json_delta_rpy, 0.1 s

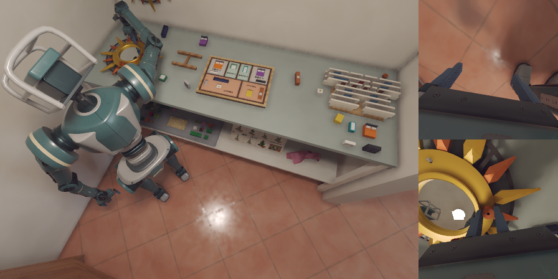R 551 -482 874, 1 0 -100, 59 -81 0, 25. L 95 375 295, -1 1 -100, 0 -100 -1, 110. Base. Camera -620 -30 1796, 31 -26 -91, -72 -69 -5

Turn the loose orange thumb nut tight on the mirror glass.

{"right": {"rotation": {"roll": 0.2, "pitch": -0.1, "yaw": -5.1}, "grip": 0.32}}
